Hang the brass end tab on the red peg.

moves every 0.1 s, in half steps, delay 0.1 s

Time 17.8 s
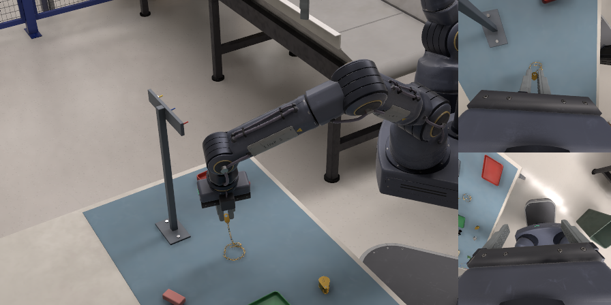C536 R543703676500600500539500592110e612662710 L485783575499596528597494525012e555692562

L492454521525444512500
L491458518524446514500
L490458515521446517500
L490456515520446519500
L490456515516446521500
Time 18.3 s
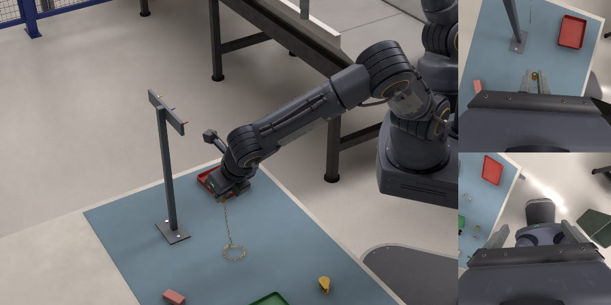C536 R543703676500600500539500592110e612662710 L481770580465585539570496572012e570681564

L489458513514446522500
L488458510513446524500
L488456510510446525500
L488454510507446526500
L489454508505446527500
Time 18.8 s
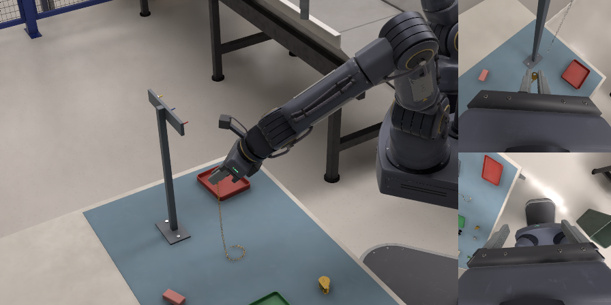C536 R543703676500600500539500592110e612662709 L478760582434572523531498595012e579672570

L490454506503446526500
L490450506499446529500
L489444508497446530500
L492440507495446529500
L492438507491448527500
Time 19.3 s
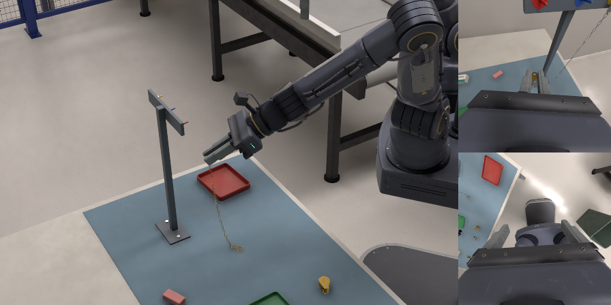C536 R543703676500600500539500592110e612662709 L475747584416552485482499598012e583667577

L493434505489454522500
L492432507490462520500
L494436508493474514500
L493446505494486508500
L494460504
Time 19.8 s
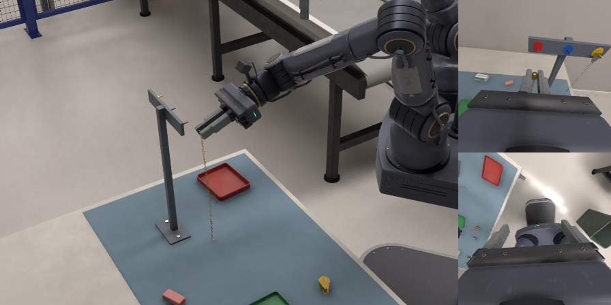C536 R543703676500600500539500592110e612662709 L472731586419536454450499587012e577669578

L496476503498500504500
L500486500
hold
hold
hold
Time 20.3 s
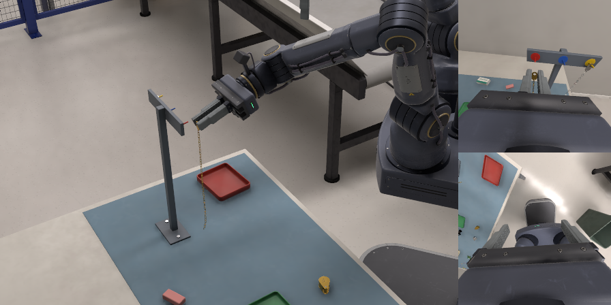C536 R543703676500600500539500592110e612662709 L471727586419534453450500586012e577668579

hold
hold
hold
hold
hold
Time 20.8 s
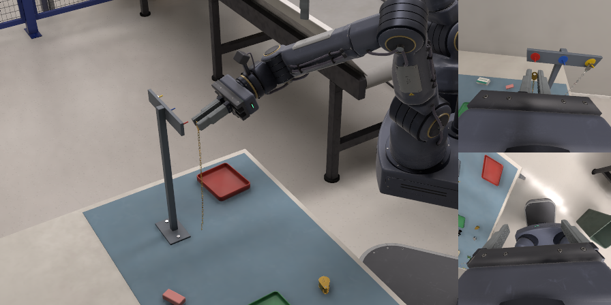C536 R543703676500600500539500592110e612662709 L471727586419534453450500586012e577668579

hold
hold
hold
hold
hold
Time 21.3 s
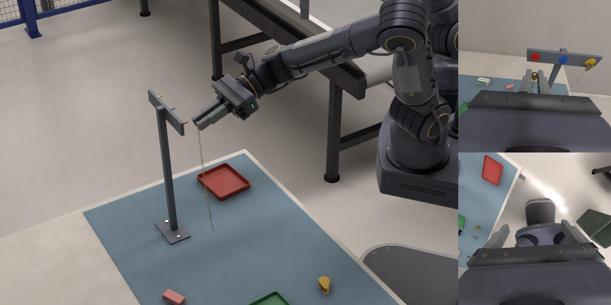C536 R543703676500600500539500592110e612662709 L471727586419534453450500586012e577668579

hold
hold
hold
hold
hold
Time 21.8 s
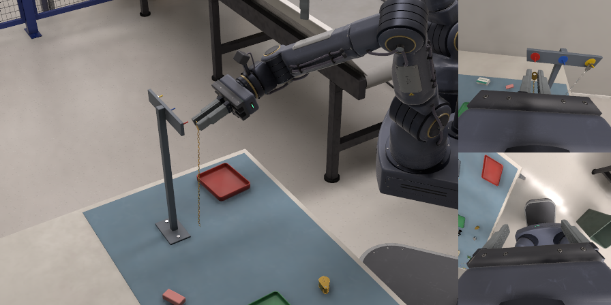C536 R543703676500600500539500592110e612662709 L471727586419534453450500586012e577668579

hold
hold
hold
hold
hold
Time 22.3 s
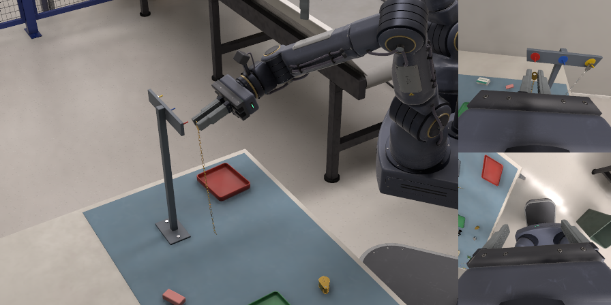C536 R543703676500600500539500592110e612662709 L471727586419534453450500586012e577668579

hold
hold
hold
hold
hold
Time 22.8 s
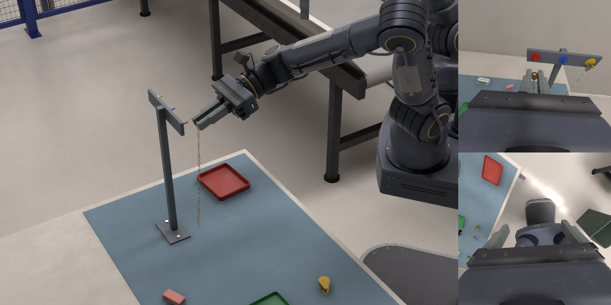C536 R543703676500600500539500592110e612662709 L471727586419534453450500586012e577668579

hold
hold
hold
hold
hold
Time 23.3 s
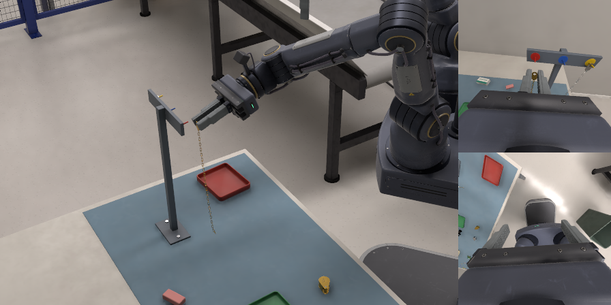C536 R543703676500600500539500592110e612662709 L471727586419534453450500586012e577668579

hold
hold
hold
hold
hold
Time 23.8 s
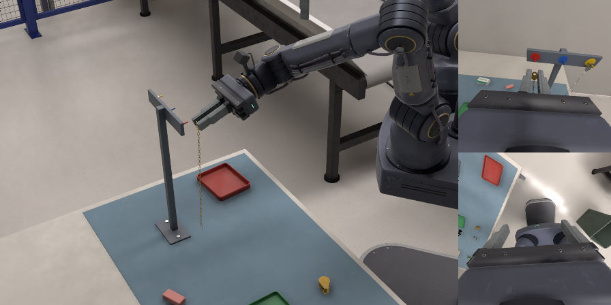C536 R543703676500600500539500592110e612662709 L471727586419534453450500586012e577668579

hold
hold
hold
hold
L502494501
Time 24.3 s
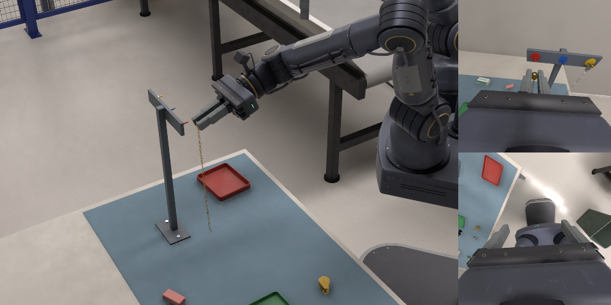C536 R543703676500600500539500592110e612662709 L471727586419534453450500586012e577668579

L501490498
L499488497
L499488497
L499488497
L499490497
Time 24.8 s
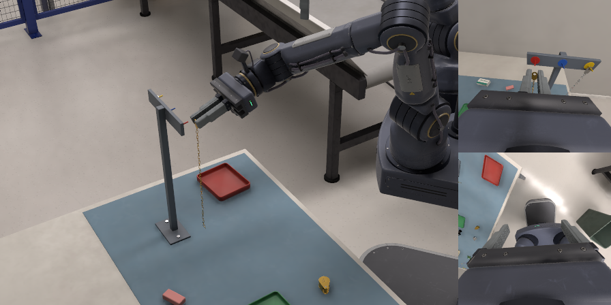C536 R543703676500600500539500592110e612662709 L470725585419534453450500586012e578668579

L496490498
L496490498
L495494497
L495496496
L494496495
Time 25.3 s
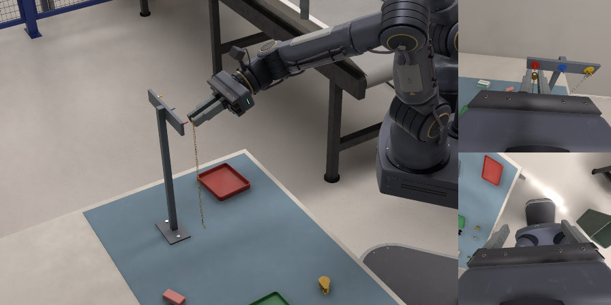C536 R543703676500600500539500592110e612662709 L469723584419534453450500586012e578668579

L495498497
L495500497
L493498496
L494498495
L495500496
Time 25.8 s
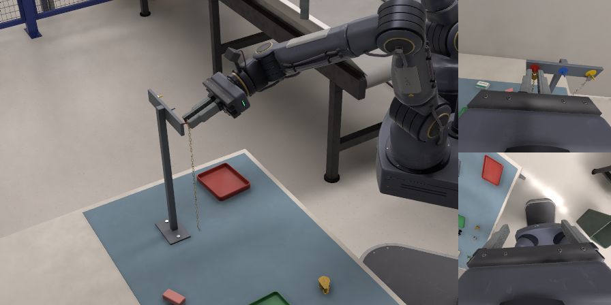C536 R543703676500600500539500592110e612662709 L466723583419534453450500586012e576669578

L495500496
L495498497
L496498498
hold
hold
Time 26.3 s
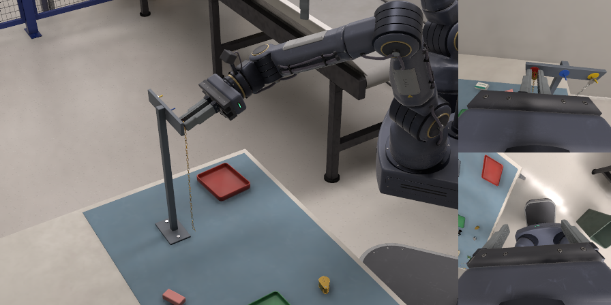C536 R543703676500600500539500592110e612662709 L464724582419534453450500586012e575670577

hold
hold
hold
hold
hold
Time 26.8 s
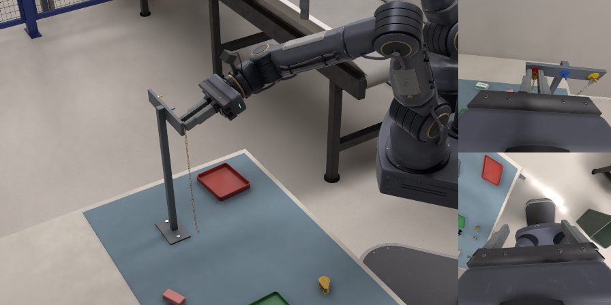C536 R543703676500600500539500592110e612662709 L464724582419534453450500586012e575670577

hold
hold
hold
hold
hold
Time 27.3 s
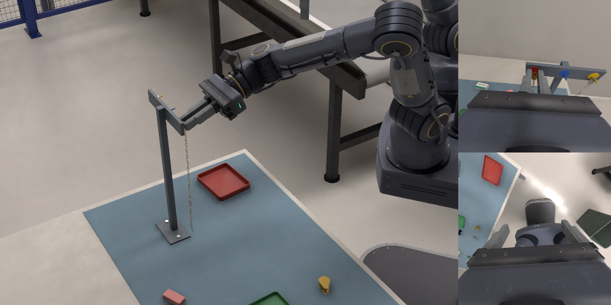C536 R543703676500600500539500592110e612662709 L464724582419534453450500586012e575670577

hold
hold
hold
hold
hold
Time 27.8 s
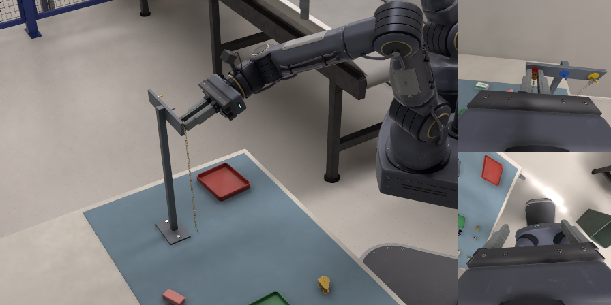C536 R543703676500600500539500592110e612662709 L464724582419534453450500586012e575670577

hold
hold
hold
L504498502500500500517
hold
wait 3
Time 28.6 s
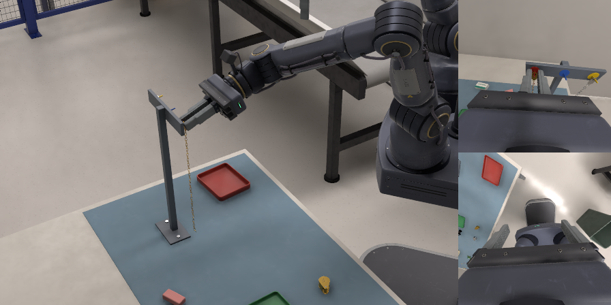C536 R543703676500600500539500592110e612662709 L464724582419534453450500586016e575670577

hold
hold
L509496504
L516494508
L531492515
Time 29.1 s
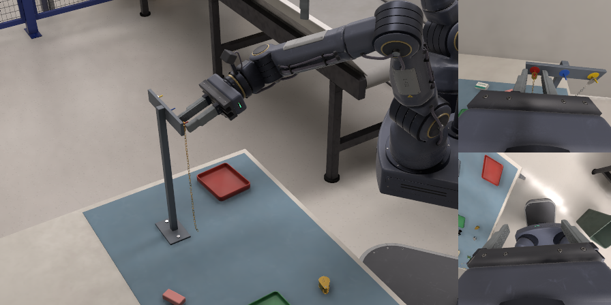C536 R543703676500600500539500592110e612662709 L465724582419534453450500586029e575669578

L542492523
L555488529
L562488533
L558488531
L551490527
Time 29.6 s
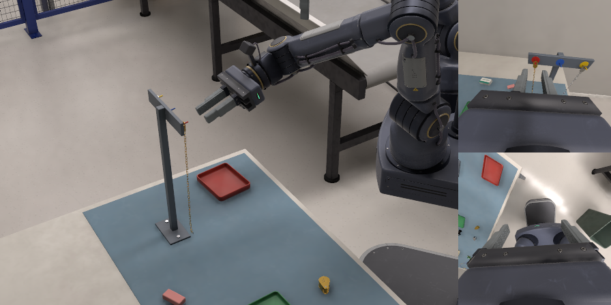C536 R543703676500600500539500592110e612662709 L476722588419534453450500586029e585664583

L537494520
L523496511
hold
hold
hold
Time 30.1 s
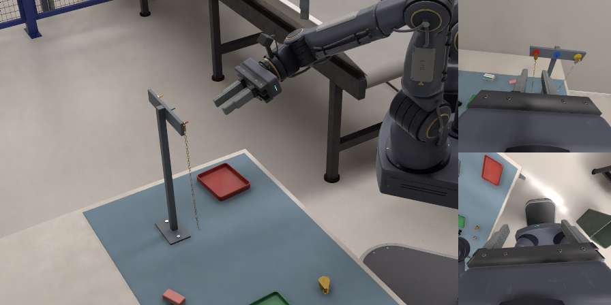C536 R543703676500600500539500592110e611662709 L484721593419534453450500586029e592662587

hold
L504496502
hold
hold
hold
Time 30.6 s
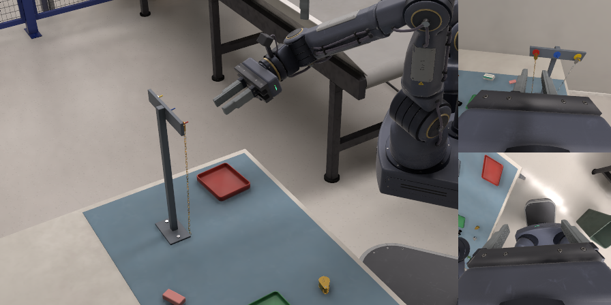C536 R543703676500600500539500592110e612662709 L484720593419534453450500586029e592662588

hold
hold
hold
hold
hold
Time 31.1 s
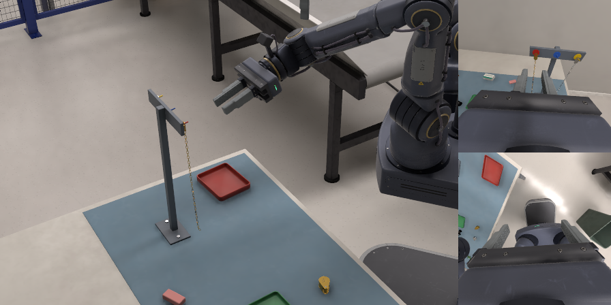C536 R543703676500600500539500592110e612662709 L484720593419534453450500586029e592662588

hold
hold
hold
hold
hold
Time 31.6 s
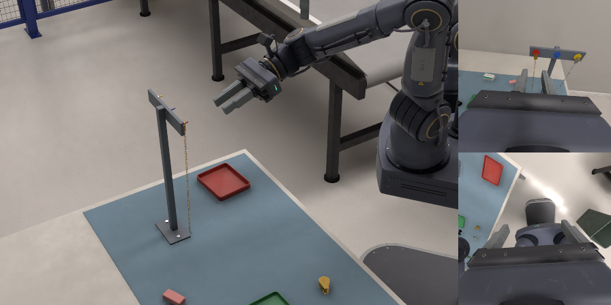C536 R543703676500600500539500592110e612662709 L484720593419534453450500586029e592662588

hold
hold
hold
hold
hold
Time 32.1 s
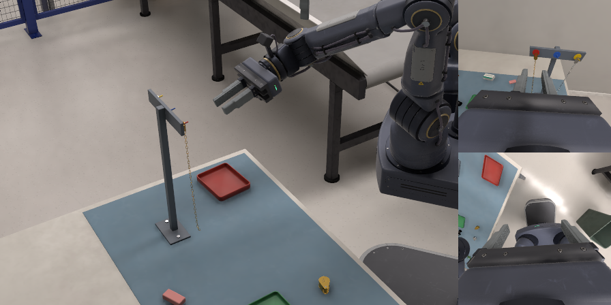C536 R543703676500600500539500592110e612662709 L484720593419534453450500586029e592662588

hold
hold
hold
hold
hold
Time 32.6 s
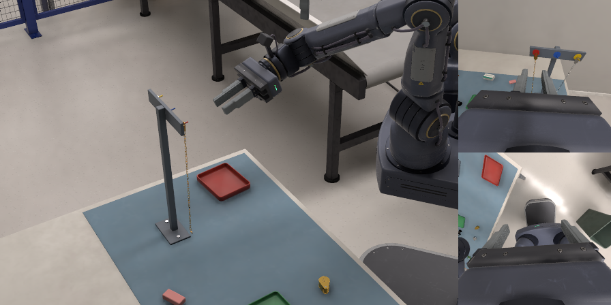C536 R543703676500600500539500592110e612662709 L484720593419534453450500586029e592662588

hold
hold
hold
hold
hold
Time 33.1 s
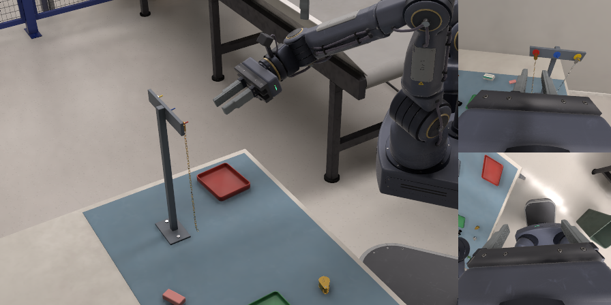C536 R543703676500600500539500592110e612662709 L484720593419534453450500586029e592662588

hold
hold
hold
hold
hold
hold
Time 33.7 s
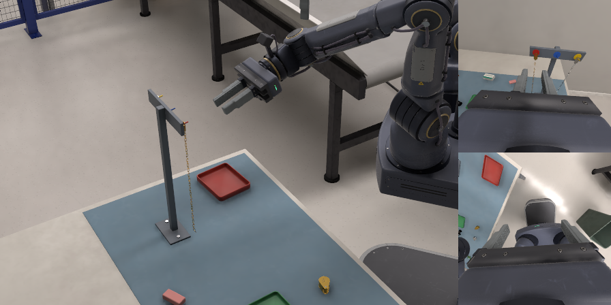C536 R543703676500600500539500592110e612662709 L484720593419534453450500586029e592662588

hold
hold
hold
hold
hold
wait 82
done
